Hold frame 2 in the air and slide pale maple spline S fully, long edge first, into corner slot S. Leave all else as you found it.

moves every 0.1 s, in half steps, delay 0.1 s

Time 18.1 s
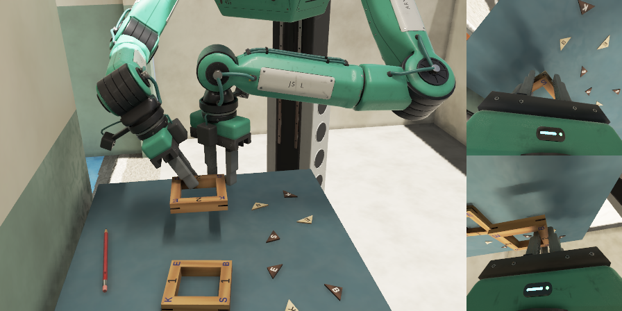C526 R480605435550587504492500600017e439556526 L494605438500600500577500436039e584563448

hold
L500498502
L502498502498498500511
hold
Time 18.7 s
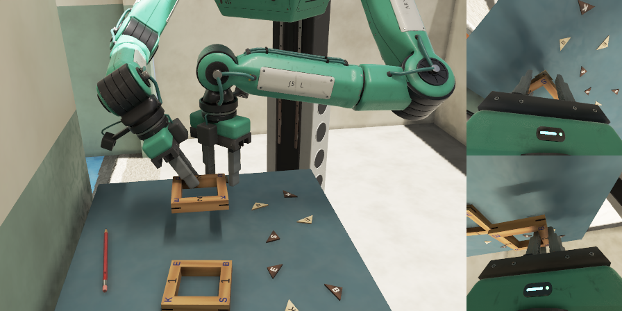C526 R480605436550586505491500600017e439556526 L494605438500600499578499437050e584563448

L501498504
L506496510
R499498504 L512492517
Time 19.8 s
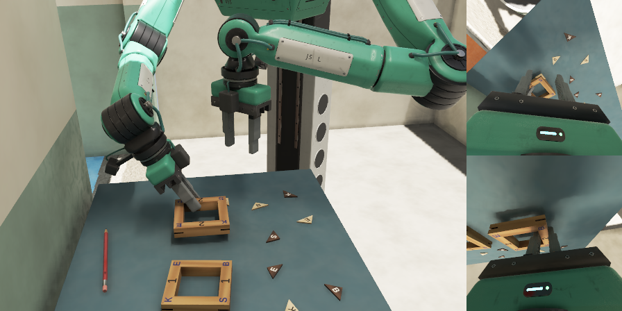C526 R480619436550586505491500600017e444558525 L504594450500600499577499437050e593557445

R499514504
R500504502
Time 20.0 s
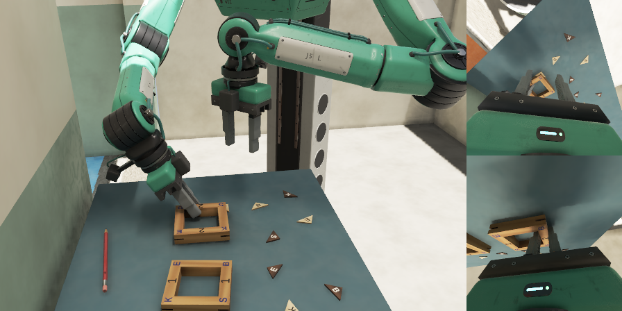C526 R480622436550586505491500600017e445558525 L504594450500600499578499437050e594557445

hold
hold
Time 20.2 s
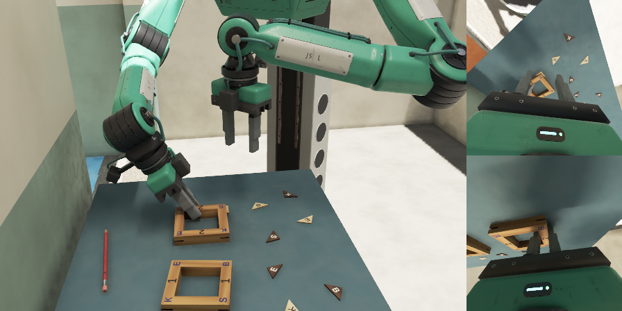C526 R480622436550586504491500600017e445558525 L504594450501600499578499437050e593557445

hold
R499498504500500500517
hold
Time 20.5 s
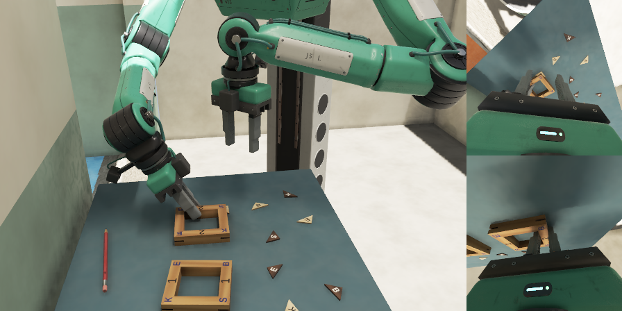C526 R480622436550586504491500600017e445558525 L504594450501600499578499437050e593557445

hold
hold
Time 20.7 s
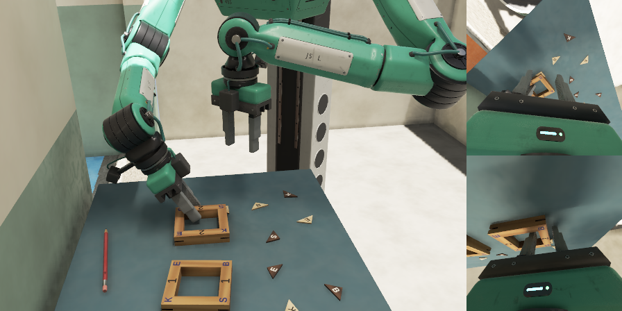C526 R480622436550586505491500600034e445558525 L504594450501600499578499437050e593557445

R497492503
R493484503
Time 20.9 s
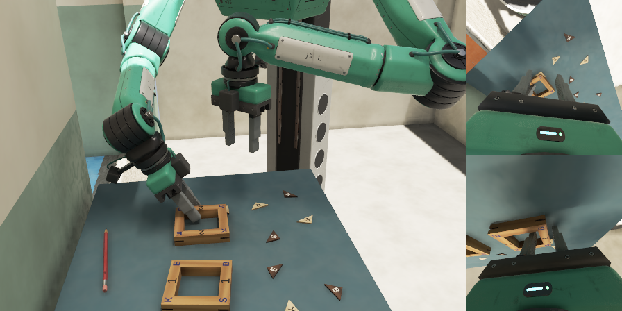C526 R480622436550586505491500600034e445558525 L504594450501600499578499437050e593557445

R483468502
R471450500
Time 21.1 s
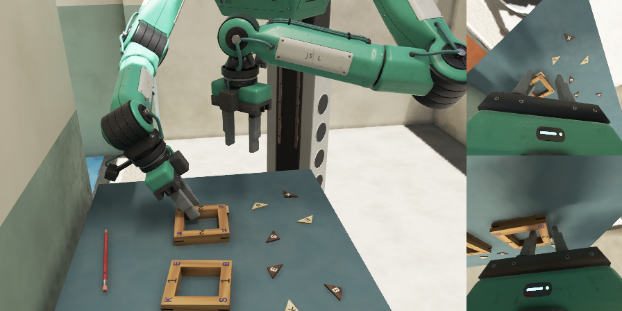C526 R479620436550586505491500600034e445558525 L504594450501600499578499437050e593557445

R463438500
R463434500
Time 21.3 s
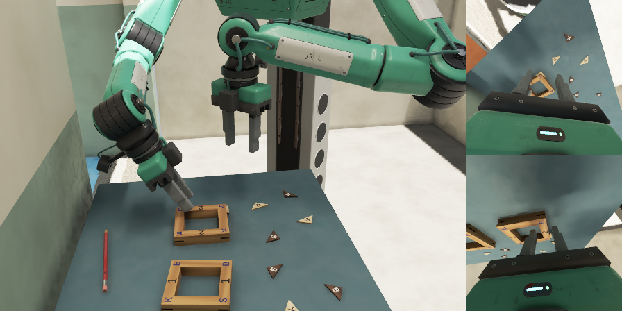C526 R476615435550586504491500600034e442557526 L504594450501600499578499437050e593557445

R469442501
R479460501
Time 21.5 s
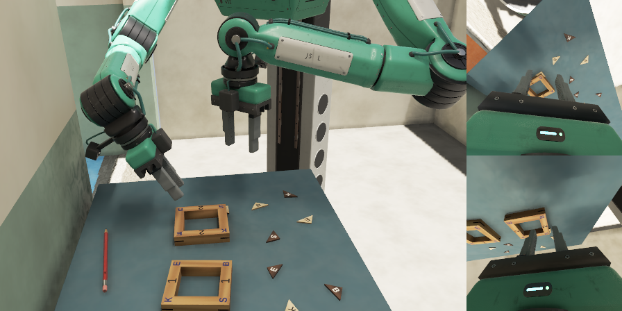C526 R472608435550586504491500600034e438555526 L504594450501600499578499437050e593557445

R489476502
hold
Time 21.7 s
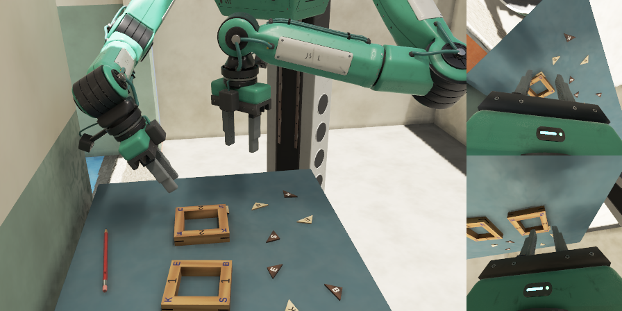C526 R470604435550586504491500600034e436554526 L504594450501600499578499437050e594557445

R499496504
hold
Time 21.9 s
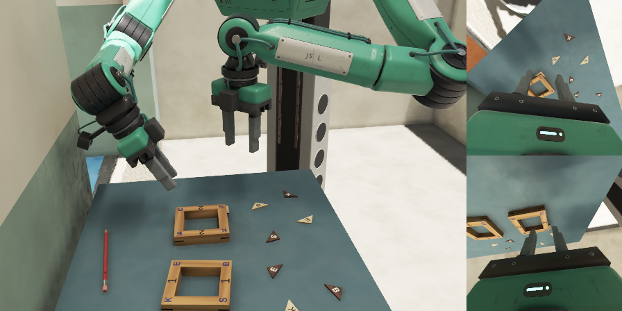C526 R470604435550586505491500600034e435553526 L504594450501600499578499437050e594557445

hold
hold
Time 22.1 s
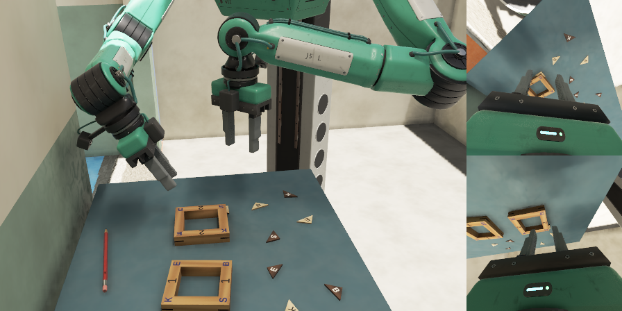C526 R470604435550586505491500600034e435553526 L504594450501600499578499437050e594557445

hold
hold
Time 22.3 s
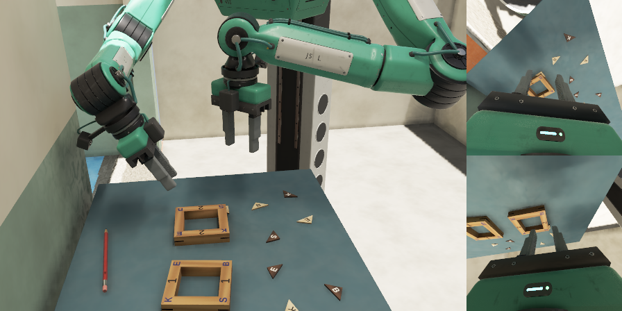C526 R470604435550586505491500600034e435553526 L504594450501600499578499437050e594557445

hold
hold
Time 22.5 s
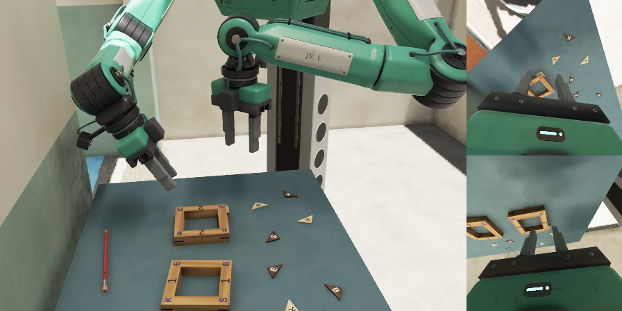C526 R470604435550586505491500600034e435553526 L504594450501600499578499437050e594557445

done
